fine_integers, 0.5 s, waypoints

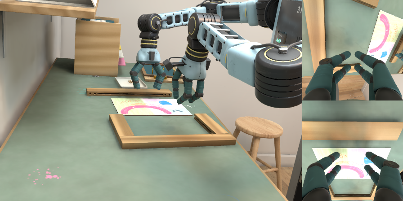R 460 -299 58, -3 17 -98, -99 -15 0, 59, tips 18 -37 131, 19 38 131, -19 38 131, -19 -38 131. L 390 -31 106, 4 -31 -95, 28 -91 31, 8, tips 19 12 131, 19 -12 131, -19 -12 131, -19 12 131. Base. Camera 641 898 396, -16 -94 -31, -99 13 10
46031,-29944,5767,-22855,19739,2062,5896,1829,-3743,13113,1857,3772,13106,-1857,3770,13129,-1857,-3774,13081,38999,-3061,10593,27939,4152,-65,832,1866,1236,13106,1857,-1216,13120,-1857,-1180,13080,-1857,1209,13105,0,0,0

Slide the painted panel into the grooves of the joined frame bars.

46116,-30008,5649,-22840,19745,1969,5910,1828,-3764,13114,1857,3811,13108,-1857,3765,13109,-1857,-3810,13083,42460,-9315,7255,23984,19148,-660,836,1867,1240,13103,1857,-1223,13116,-1857,-1094,13159,-1857,1219,13101,6,-57,6
